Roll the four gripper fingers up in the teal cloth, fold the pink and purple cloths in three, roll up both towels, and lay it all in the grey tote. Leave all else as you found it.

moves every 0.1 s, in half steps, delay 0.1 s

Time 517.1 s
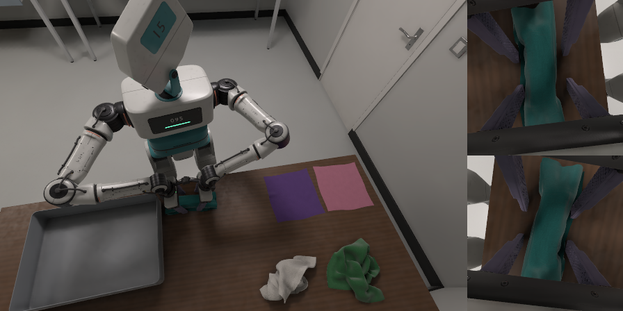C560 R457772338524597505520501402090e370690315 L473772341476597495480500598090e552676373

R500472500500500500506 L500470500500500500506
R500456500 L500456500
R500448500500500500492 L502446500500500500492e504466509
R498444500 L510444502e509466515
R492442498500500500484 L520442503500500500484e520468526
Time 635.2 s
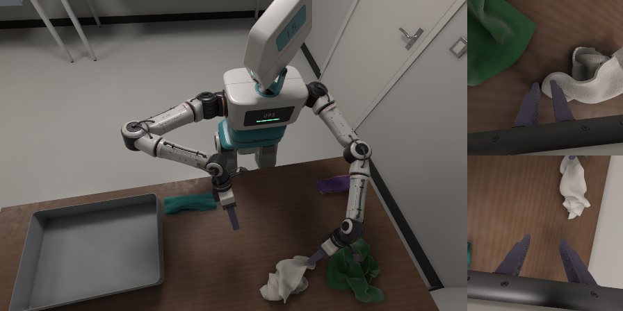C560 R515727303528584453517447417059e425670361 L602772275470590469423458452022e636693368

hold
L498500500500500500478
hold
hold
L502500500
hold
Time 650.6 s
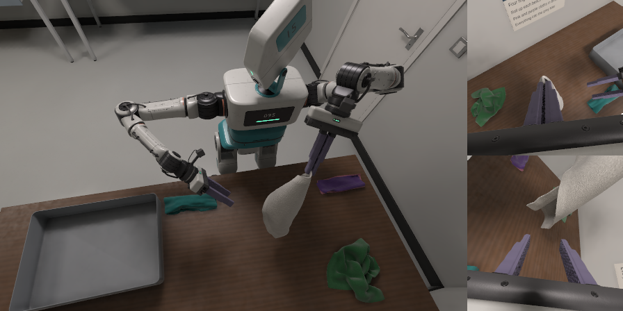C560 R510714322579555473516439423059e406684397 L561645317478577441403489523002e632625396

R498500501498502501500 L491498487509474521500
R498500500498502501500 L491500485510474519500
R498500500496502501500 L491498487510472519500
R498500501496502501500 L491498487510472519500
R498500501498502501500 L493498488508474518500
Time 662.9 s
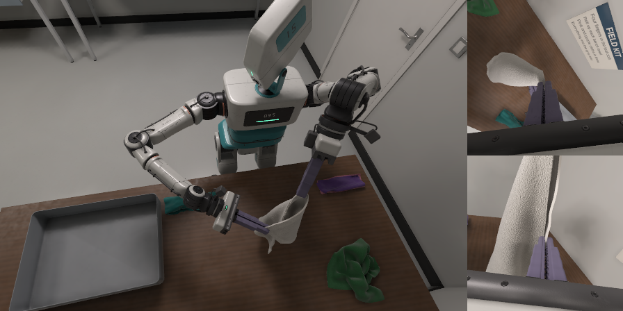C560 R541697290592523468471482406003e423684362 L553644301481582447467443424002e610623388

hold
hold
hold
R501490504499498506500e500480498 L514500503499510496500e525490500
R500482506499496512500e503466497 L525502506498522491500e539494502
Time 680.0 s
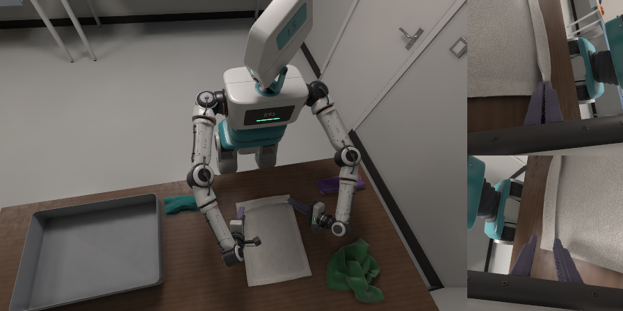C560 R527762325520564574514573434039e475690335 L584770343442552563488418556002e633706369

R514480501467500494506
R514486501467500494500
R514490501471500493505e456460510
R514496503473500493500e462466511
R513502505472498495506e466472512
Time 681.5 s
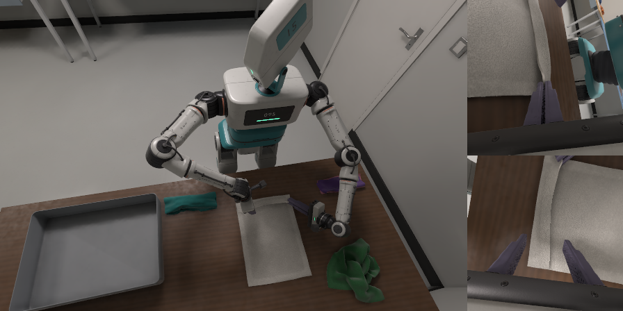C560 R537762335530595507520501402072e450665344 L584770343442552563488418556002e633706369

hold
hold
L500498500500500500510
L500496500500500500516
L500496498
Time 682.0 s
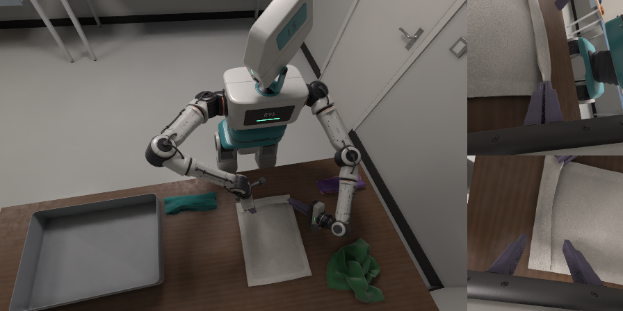C560 R537762335530595506520500402072e450665344 L584769343442552563488418556004e634706370

L501494496500500500507
L507494489
L513492483
L513486481498500500500
L513482483496500499508
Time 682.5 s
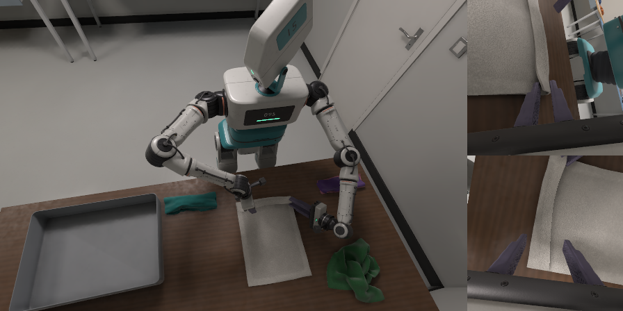C560 R537762335530595507520500402072e450665344 L586767341442552563488418556020e631705368

L507482487492500498500
L500480494487502495506e536464505
L493478496481502493500
L490476498475502492505
L489476495469504490500
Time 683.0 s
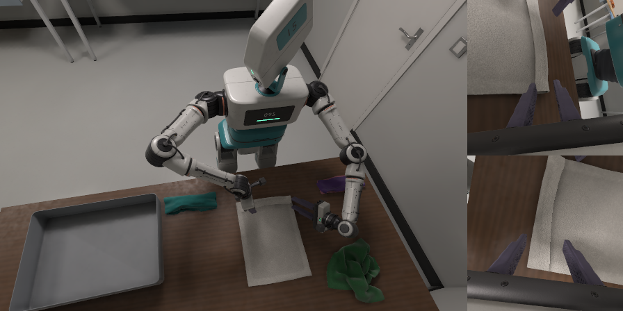C560 R537762335530595507520500402072e450665344 L586762338445562557486426566039e640695370

L487478495468504490506
L485486494469504490500
L484492496471504491505
L484498498471502491500e523468514
L485502500473502491506
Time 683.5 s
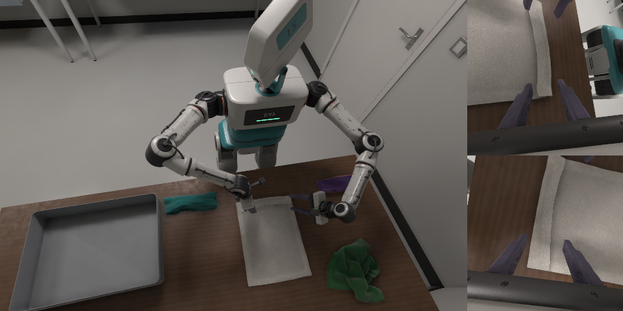C560 R537762335530595507520500402072e450665344 L582758337454581537482451585050e650685376

L485504502475502492500
L482504506475502492505
L480504507475500492500
L479506511475500492506
L478508513473500491500
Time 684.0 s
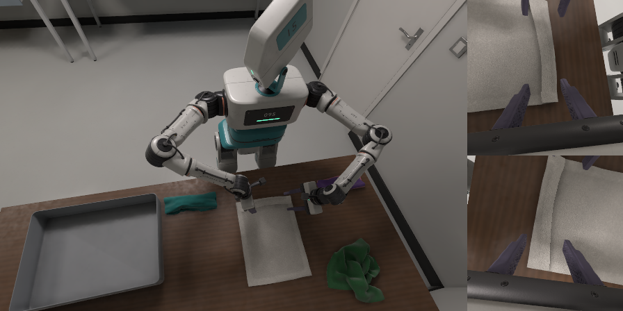C560 R537762335530595507520500402072e450665344 L577759338462591516480475595067e655680380

L478510515473502491505
L478512515475502492500e501478502
L480514515477500492500
L485508511484500496500
hold
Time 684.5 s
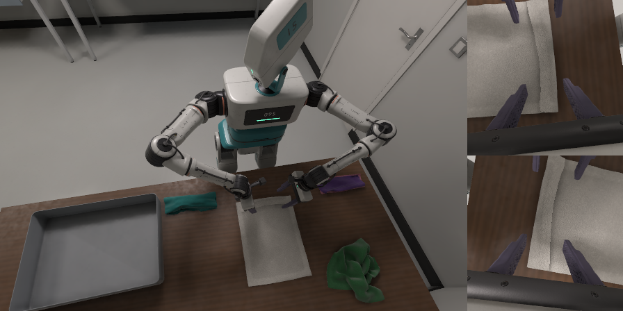C560 R537762335530595507520500402072e450665343 L572762342470595495480499598072e655676381

hold
hold
R498516508494500509494 L498516508499500489494
R497532514487500517488e543496484 L497532514497500479488
R499534512489500518500e544502482 L497534512497500479500
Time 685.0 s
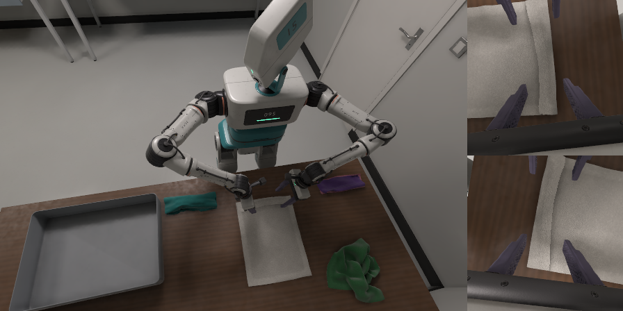C560 R537764336526597504520498402072e455664342 L571764344475597493480502598072e651675377

R498530508493500513500 L500530508498498485500
R499528504 L499528506
R499526504 L499526504500500498500
R500522500 L500520500
R500516500e503518497 L500516500
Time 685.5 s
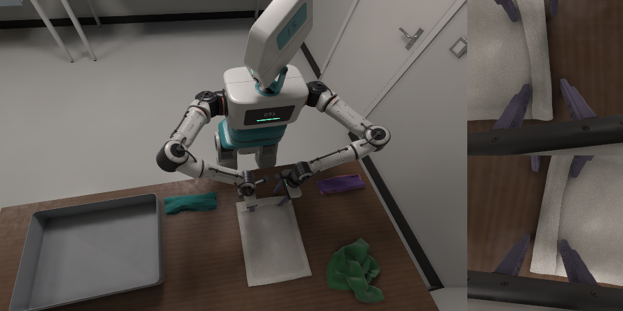C560 R537772338518598499521495402060e460667339 L571772345484598492479505598060e647677374

R500508500e494520499 L500510500
R500504500500500500494e490518499 L500504500500500500494
R500504498e498512500 L500504498
R501504496500500500488e498506500 L501504496500500500488
R501504494498500500500 L501504494498500500500
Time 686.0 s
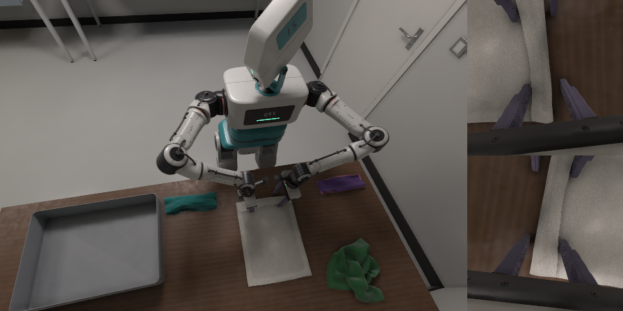C560 R537773338518598499521495402060e459670339 L571773345484598492480505598060e647678373

R501504490496500499482 L502504490496500499482
R500504492 L503504488
R501504488498500500493 L502504490496500499492
R501504486496500499500 L503504486
R502504490496500499495 L502504490496500499496
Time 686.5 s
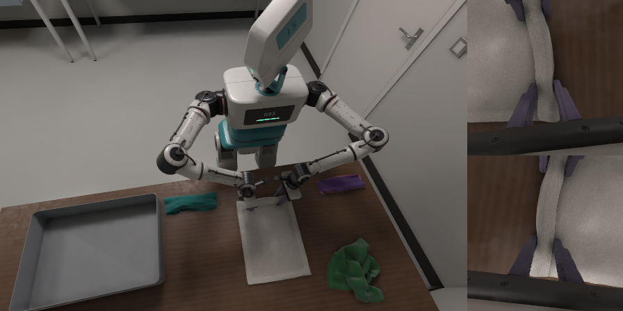C560 R537773336519598497521493402035e459670339 L571773343485598489480507598034e647678373

R503504488496502499500 L503504488
R502504490496500499495 L502504490496500501495
R503504488494500499500 L503504488494500500500
R501504490494500499496 L502504492494500499495
R501504488494500499500 L502506490494500499500
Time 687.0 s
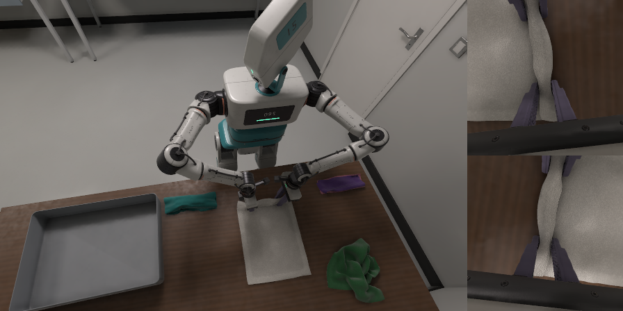C560 R538773334519598493520489403021e459670339 L571773342485598486480511597021e647678373

R500504492494500499500 L502504490494500499500
hold
L502506490
hold
hold
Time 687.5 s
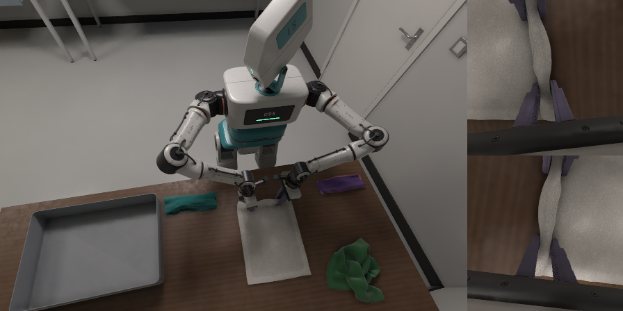C560 R538773334520598491520487403022e459670339 L571773342486598484480513597022e647678373

R500502492500500500490 L502504492498500500490
R500500494500500500490 L501502494500500500490e500496500
R500500500500500500490 L501500494500500502490e498492500
R499498504500500500493 L500500498500500502490e498494500
R500500502500500500493 L500500502500500500493
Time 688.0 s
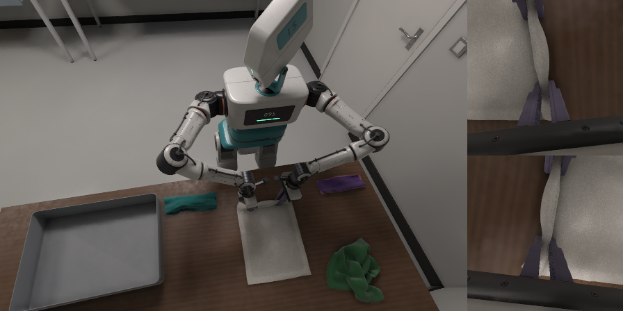C560 R538773334519598492520488403015e459669339 L572773341485598485480512597014e646676373

R500500502502500500493 L500500502500500500493
R499494506510500502495 L499492506508500502494
R497488512517500504495 L499486512518500502494
R497482514525500506495 L499482514526500504495
R496480516532500506500 L496482516532500506500
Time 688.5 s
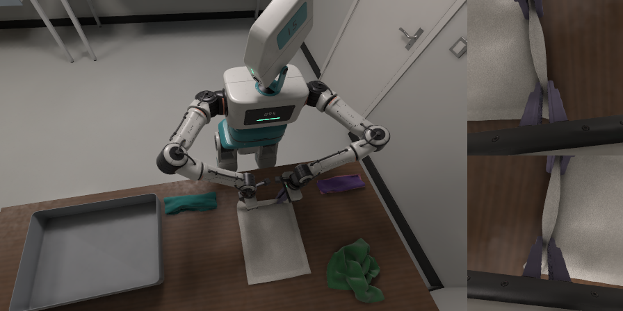C560 R537770336517599503520500402010e459669339 L571770343483599496480500598010e646676373

R499486514532500506500 L497486514531500508500
R498490510528500505500 L498490510527500507500
R498492508526500504500 L500492508526500504500
R499494506525500506500 L498494508526500504500
R499496506525500506500 L499496506526500504500
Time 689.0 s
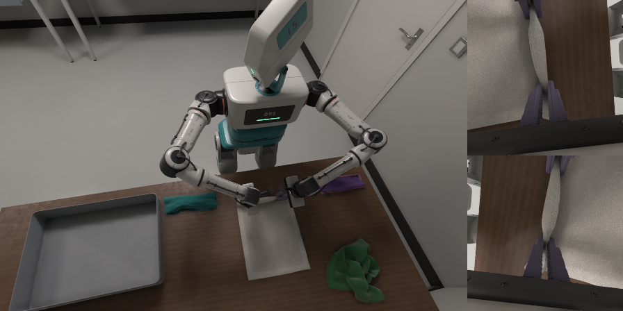C560 R536767339512595529520527406009e462674338 L570767346478595522481473594010e644680372

R500496506526500504500 L500496506526500504500
R499496506526500504500e527520492 L499496506526500504500
R499496506525500506500 L499496506525500506500
R499496504525500506500 L499496504525500506500
R499498504525500506500 L500498502526500504500
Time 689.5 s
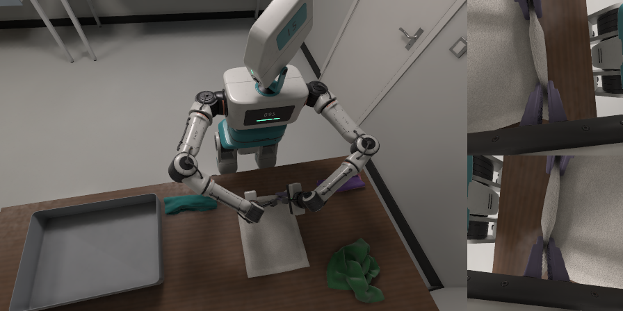C560 R536766340507585551518550415009e469680336 L570766347473585545483450585009e639687368

R500500502525500506500 L500500500526500504500e465520483
R499502498525500506500 L502502499524500504500
R501502496526500504500 L503502497524500504500
R501504496526500504500 L501504496526500504500
R500506494527500507500 L501506494526500504500
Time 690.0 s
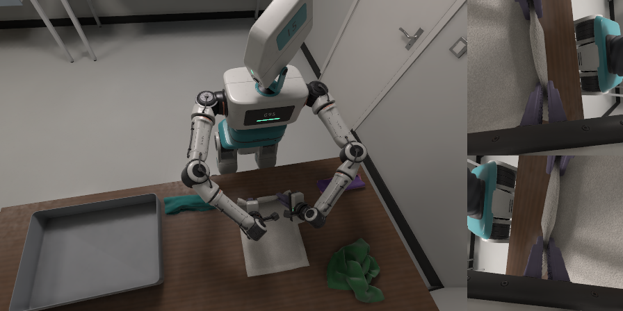C560 R536766339504571571515570430009e480690335 L570766347469570564486430570009e628694364

R500506492527500507500 L502506492526500504500
R500506492523498506500 L502506492524500504500
R500506492519498505500 L504508493520500503500
R501504496516500504500 L503504495514500501500
L501502496508500500500
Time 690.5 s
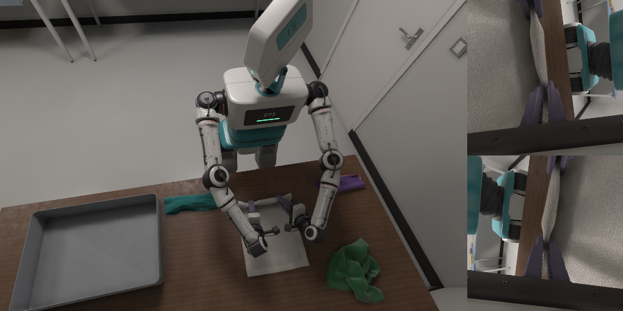C560 R537768338501554584511583446009e498703339 L571768345466554577489417554009e609705362

R498500500 L500500498
hold
L502500500
hold
hold
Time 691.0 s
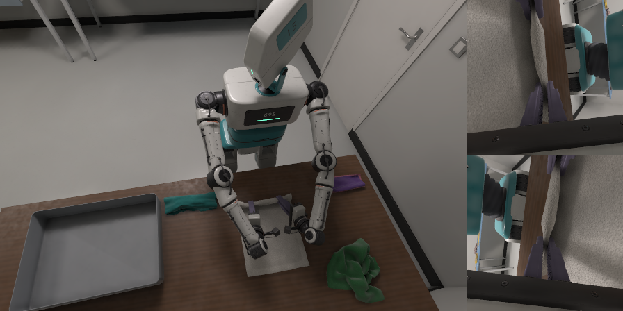C560 R537768338500554584511584446009e499703339 L571768345466554577489416553009e606706362

R500500494496500499500 L502500492496500499500
R501500486492500498500 L503500486492500498500
R502500484492500498500 L504500484490500498500
R504500484492500498500 L506502485490500498500
R504502484492500500500 L504504484492500498500
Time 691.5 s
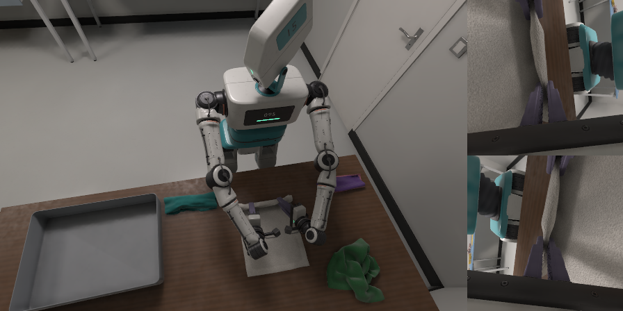C560 R538768334501559581512580442009e498701338 L571768342467559574487420559009e608703362

R502504484492500500500 L504504484494500499500
R502506484494498499500 L504504484494502499500
R501506486494500499500 L503506486492500498500
R500504492 L502506492
L501500496498500500500
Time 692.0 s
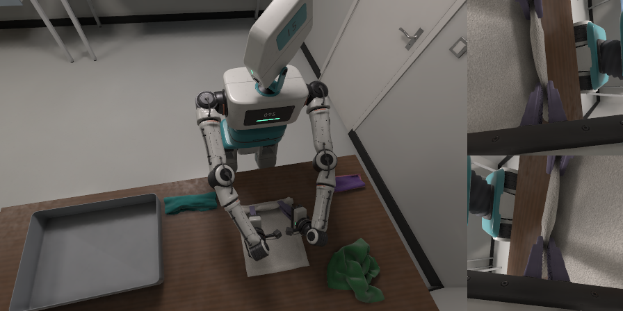C560 R538769331502563577513577437009e500701339 L572769338467563570487423563009e606703361

L500500498
hold
R500500500
hold
R499500504 L501500504
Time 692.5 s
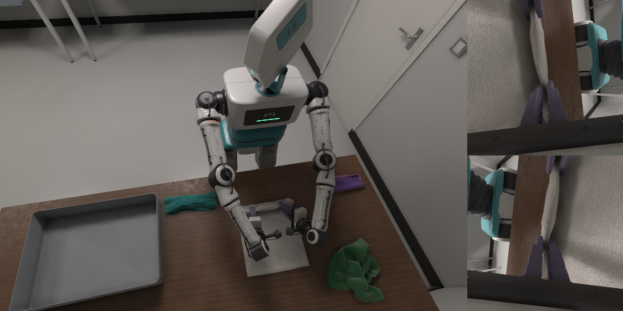C560 R538769331502563577513577437009e501701339 L572769338468563570487423563009e605703361

R494500523504498501500e475488492 L496500524506500501500e537490501
R491498543510500501500e458486487 L492498541510500502500
R491498545510500501500 L491498545510500502500
R491496535508500502500 L493498535508500502500
R494498523506500501500 L496498524506500501500
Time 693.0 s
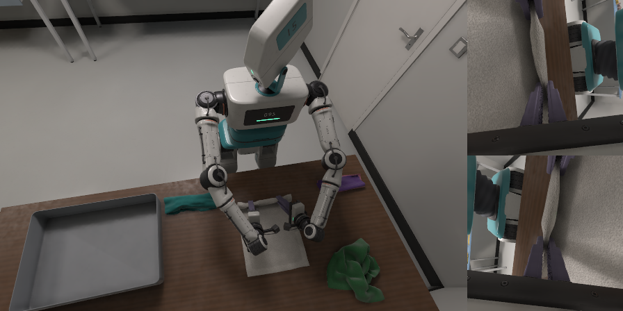C560 R536769339500559581512580442009e491698337 L570769347467558574488419558009e616701362

R497500514506500500500 L499500514504500501500
R500502502 L500502502
R502502492500500500510 L501504494502500500510
R500502492496500501500 L501502494496500499500
R499500498492500500511 L502500499490500498511
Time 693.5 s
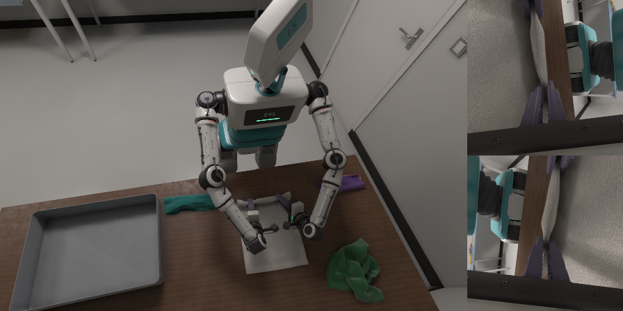C560 R536769340501558582512581443009e491699337 L570769347467557575488419557019e617702362

R500496502486500497500 L502498500484500496500
R500498502481500495503 L500498502483500496503
R500498502479500495500 L500500502478500497500
R501500502479500495503 L498500501476500496503
R501502502476500496500 L500502502476500496500
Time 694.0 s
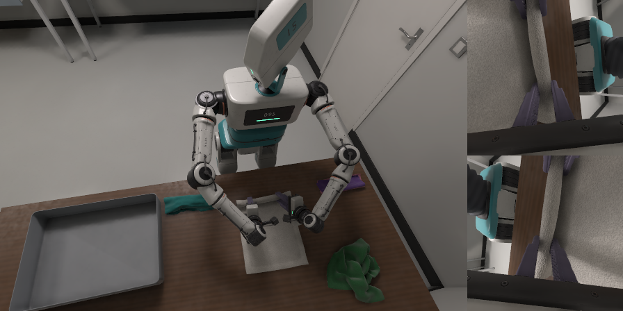C560 R536769341503571570515569430025e480691335 L570769348469571563485431571026e629694365

R500504502474500496504e456458501 L500504500474500496503
R498504500471500493500 L500504500473500493500e539460516
R498504500469500492503 L500504502471500493504
R500504500467500494500 L500504502467500494500
R500504502468500494500 L500504500468500494500
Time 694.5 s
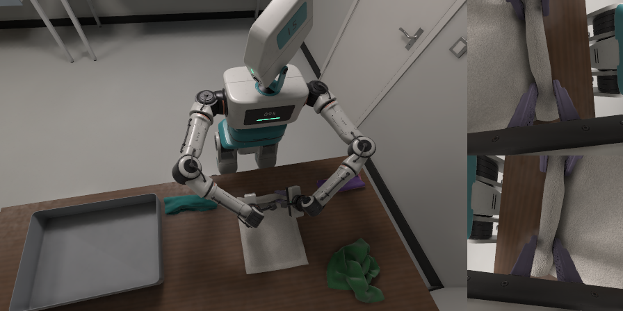C560 R536770341507588547518546413032e468680336 L570770348474588541482454587032e639685369

R500500500481500495500 L500502500480500497500
R500500500
hold
hold
hold
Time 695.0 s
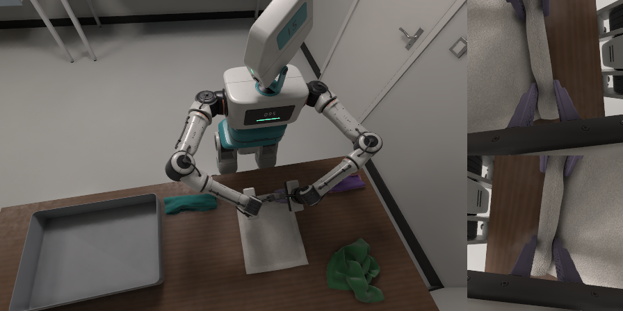C560 R536770341509591540519537409032e465677337 L570770348476591533481462591032e642682370

R500500502514500503497 L500498502514500503497
R500498502528500505506 L500498502526500504500
R500496502532500506500 L500498502532500506496e469526484
R500496502529500507504 L499496504532500506504
R499496504527500507490e543526494 L499496504530500505500
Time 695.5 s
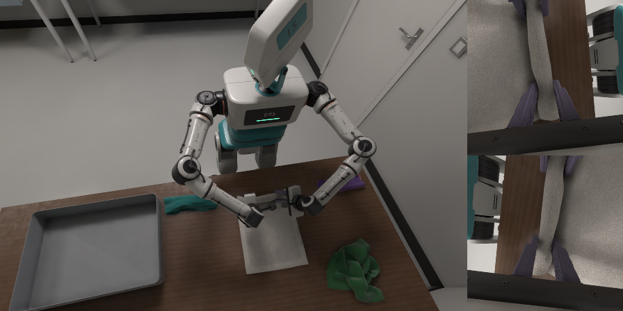C560 R536769341505581558517557419026e472684335 L570769349472581551483443580026e636688367

R501496504528500505500 L500496502527500507500
R500496502530500505508 L500496502529500507500
R500498502531500508507 L499498504532500506497
R500500502531500508500 L499500504530500505509
R499500504530500505506 L499500504528500505500
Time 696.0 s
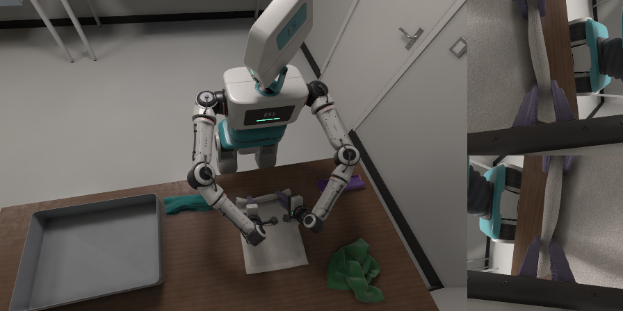C560 R536768342501561579512578439020e485695336 L570768350467561572487422561023e623699364

R500500502522500503500 L500500502524500504500
R500500498514500503503 L500500498516500502500
R501500494501500502500 L501502494502500500500
R502502490490498499506 L502502490488502497506
R504500484478500497500 L504500484477502494500
